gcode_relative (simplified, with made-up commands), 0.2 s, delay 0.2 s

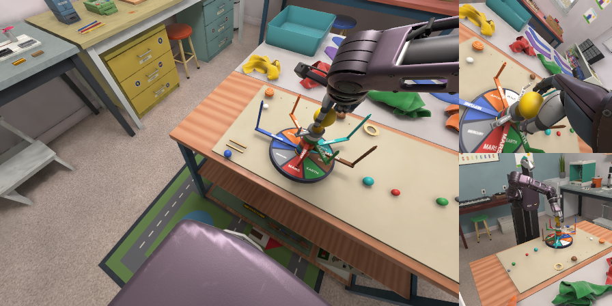R 499 33 198, -1 0 -100, 99 -15 -1, 63, tips 12 2 105, 20 77 106, 5 78 106, -8 34 50, -18 33 47. Base. Camera 106 41 514, 43 32 -85, 59 -80 0

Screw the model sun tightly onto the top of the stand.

G91 G1 X-0.7 Y0.1 Z-0.2 A0.3 B0.2 C20.9 S62.8
M100 (ring) 0.0 -0.1 1.0
